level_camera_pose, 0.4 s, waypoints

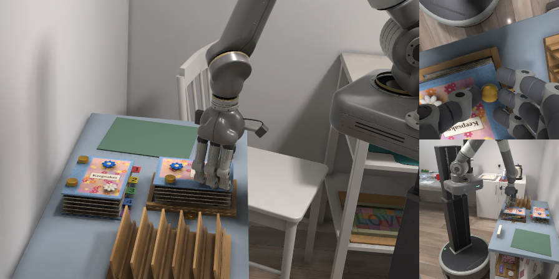R 77 772 1355, 0 100 0, -37 0 -93, 20, tips 0 -21 175, 30 17 177, 0 21 178, -30 17 177. Base. Camera 866, 3 45 89, 100 -7 0
R519693589500600500463500407020t500500500i500500500m500500500r500500500 B500500500

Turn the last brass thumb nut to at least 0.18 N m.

R519693589500600500403500475006t500504499i500501500m500495499r500501500 B500500501
